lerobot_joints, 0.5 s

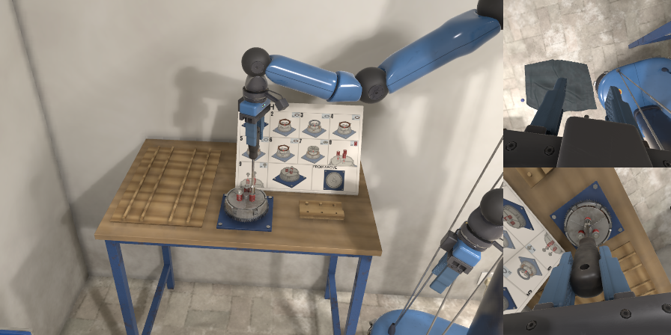R joints -3 50 59 0 -109 32, 694 -189 288, 0 0 -100, 49 87 0, 31. L joints 0 -37 138 0 -80 -29, 286 215 144, 34 0 -94, -45 -88 -17, 50. Torso joints 830. Base. Camera 748 906 920, -3 -83 -56, -100 4 1
{"right_j1.pos": -2.6, "right_j2.pos": 50.2, "right_j3.pos": 59.4, "right_j4.pos": -0.3, "right_j5.pos": -109.3, "right_j6.pos": 32.1, "right_grip.pos": 33, "left_j1.pos": -0.2, "left_j2.pos": -37.1, "left_j3.pos": 137.6, "left_j4.pos": -0.1, "left_j5.pos": -80.5, "left_j6.pos": -28.7, "left_grip.pos": 53, "t1.pos": 830.1, "forward.pos": 0.0, "left.pos": 0.0, "turn_left.pos": 0.0}

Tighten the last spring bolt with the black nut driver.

{"right_j1.pos": -2.7, "right_j2.pos": 51.5, "right_j3.pos": 56.9, "right_j4.pos": 0.1, "right_j5.pos": -108.4, "right_j6.pos": 98.9, "right_grip.pos": 23, "left_j1.pos": -0.2, "left_j2.pos": -37.1, "left_j3.pos": 137.6, "left_j4.pos": -0.1, "left_j5.pos": -80.5, "left_j6.pos": -28.8, "left_grip.pos": 53, "t1.pos": 830.2, "forward.pos": 0.0, "left.pos": -0.2, "turn_left.pos": 0.0}
